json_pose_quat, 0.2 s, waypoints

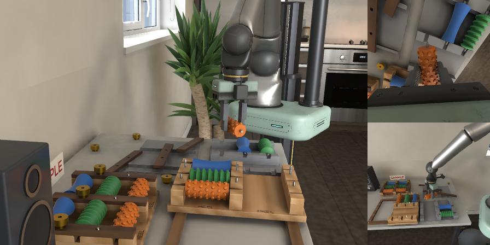R 492 146 123, 3 1 -100, -83 56 -2, 38. Base. Camera 1411 676 409, -77 -58 -26, -61 80 2
{"arm": {"position": [0.492, 0.146, 0.123], "rotation": [0.016, -0.470, 0.882, -0.002], "gripper": 0.038}, "base": [0.000, 0.000, 0.000]}

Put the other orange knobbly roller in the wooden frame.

{"arm": {"position": [0.536, 0.190, 0.123], "rotation": [0.028, -0.578, 0.816, -0.003], "gripper": 0.028}}
